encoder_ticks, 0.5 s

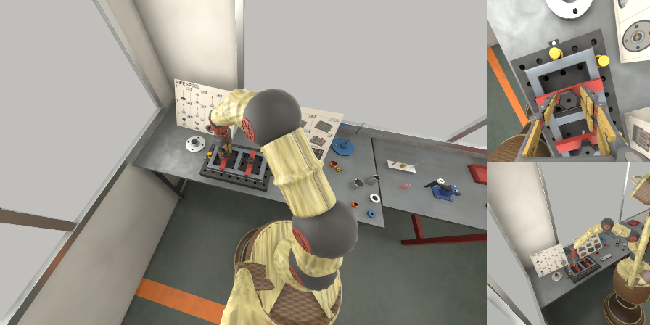R joints -34 21 31 84 0 44 150, 531 338 111, -1 0 -100, 90 -44 0, 52. Torso joints 237. Base. Camera 44 201 890, 49 3 -87, 7 -100 0
1662,2288,2404,3000,2050,2550,3756,52,237,0,0,2048

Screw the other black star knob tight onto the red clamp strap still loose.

1663,2288,2404,2998,2050,2552,3075,52,237,0,0,2048
